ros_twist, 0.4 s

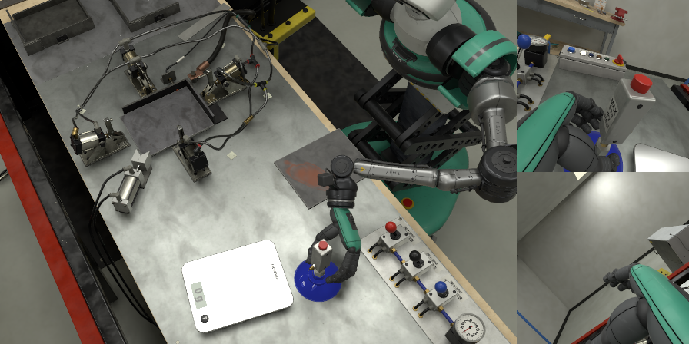R 504 -107 439, 55 83 -12, 83 -52 20, 96, tips 15 -12 123, 21 106 124, 4 106 125, -13 107 122, -28 104 102. L 680 392 66, 78 16 -60, 21 -98 1, 44, tips 15 -17 124, 21 -76 125, 4 -76 125, -12 -77 122, -27 -79 109. Camera 1019 755 1200, -26 -48 -84, -86 52 -3

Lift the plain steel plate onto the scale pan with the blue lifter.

right_twist: {linear: {x: 0.000, y: 0.000, z: 0.000}, angular: {x: 0.00, y: 0.00, z: 0.00}}
right_gripper: {position: 0.096}
right_thumb: {thumb_x: 0.000, thumb_y: 0.000, thumb_z: 0.000}
right_index: {index_x: 0.000, index_y: 0.000, index_z: 0.000}
right_middle: {middle_x: 0.000, middle_y: 0.000, middle_z: 0.000}
right_ring: {ring_x: 0.000, ring_y: 0.000, ring_z: 0.000}
right_little: {little_x: 0.000, little_y: 0.000, little_z: 0.000}
left_twist: {linear: {x: 0.000, y: 0.000, z: 0.000}, angular: {x: 0.00, y: 0.00, z: 0.00}}
left_gripper: {position: 0.033}
left_thumb: {thumb_x: 0.000, thumb_y: -0.013, thumb_z: 0.000}
left_index: {index_x: 0.000, index_y: 0.017, index_z: 0.000}
left_middle: {middle_x: 0.000, middle_y: 0.013, middle_z: 0.000}
left_ring: {ring_x: 0.000, ring_y: 0.015, ring_z: 0.000}
left_little: {little_x: 0.000, little_y: 0.012, little_z: 0.001}
